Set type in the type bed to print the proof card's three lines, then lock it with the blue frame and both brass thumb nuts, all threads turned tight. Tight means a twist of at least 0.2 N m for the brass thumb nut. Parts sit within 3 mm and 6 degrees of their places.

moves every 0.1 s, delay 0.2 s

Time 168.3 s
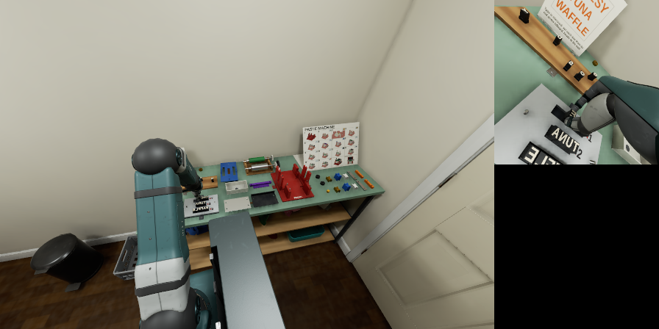C541 R429688396502600492481508598004t515533624i516560626m506544570e446560324 E395541

R503501498505500500500
R503500499503500500500
R503501500
hold
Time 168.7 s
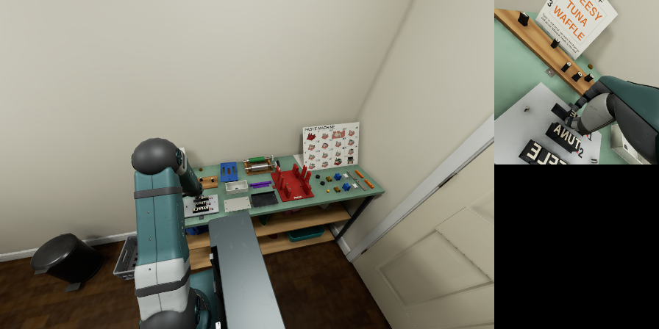C541 R430689395501600500481500598004t515533624i515560626m506544570e446560324 E395541

R500502500t500503499i500497499
Rt500501500i500499500
Rt500499500i500501500
Rt500497500i500503500
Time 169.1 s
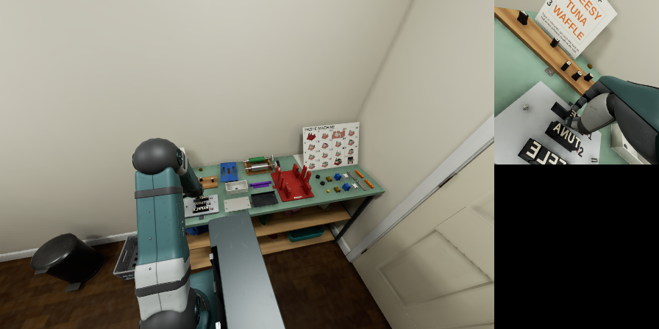C541 R430690395501600500481500598004t515532624i516560626m506544570e446560325 E395541

hold
hold
R500500501t500501500i499502500m500500501
Rt500501500m500500502
hold
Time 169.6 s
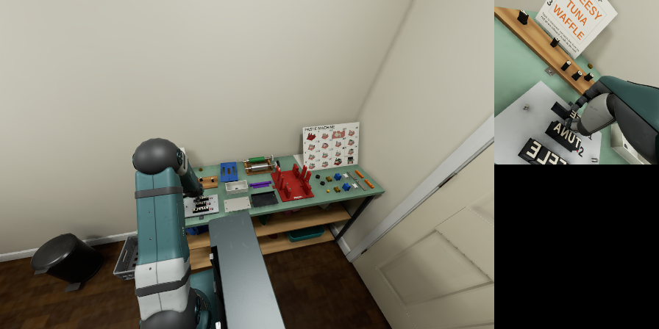C541 R430690395501600500481500598008t515530624i516563626m506543570e446560325 E395541

Rm500500502
Rm500500502
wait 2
R499488501t500498500i500502500
R496477505
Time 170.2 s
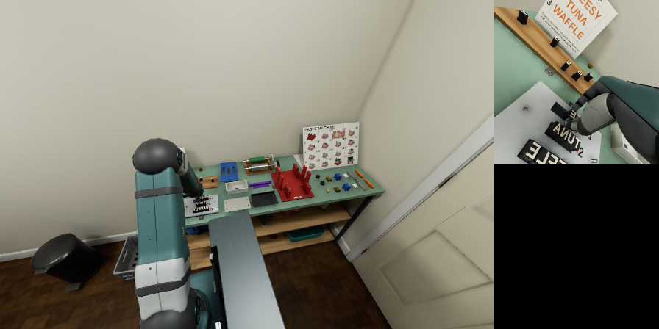C541 R430690395501600500481500598008t515530624i515564626m506543573e446560325 E395541

R485481520500499501500t500498500
R474491535499499502500
R469497541499499502500
R471498538500499502500
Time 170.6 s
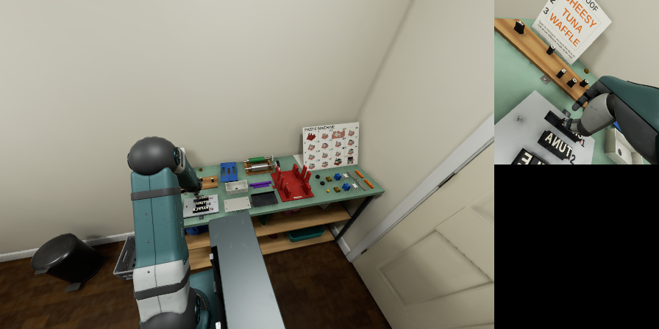C541 R426683402500600500481500598011t515528624i515566626m506544574e444560324 E395541

R478498529
R485499519m500500501
R492500509501500501500
hold
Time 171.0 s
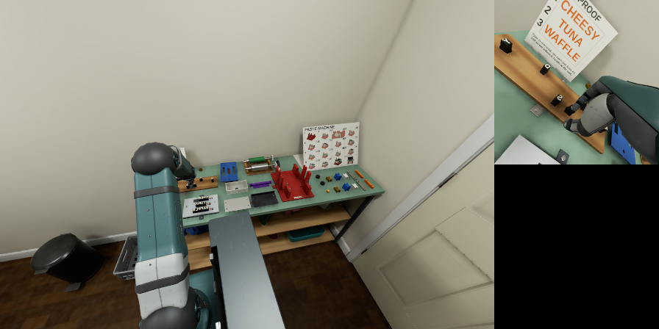C541 R415682416498600499479500598011t515528624i515566626m506544574e441567329 E395541

R500499500500500500500
R500500500
hold
R499500500i500499500
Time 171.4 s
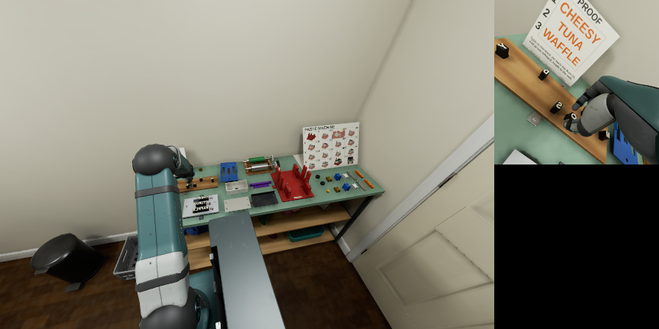C541 R414682418497600499479500598011t515528624i515566626m506544575e440568330 E395541

R493501501500499500500
R486503503500498500500
R484505504500497500500
R485507504
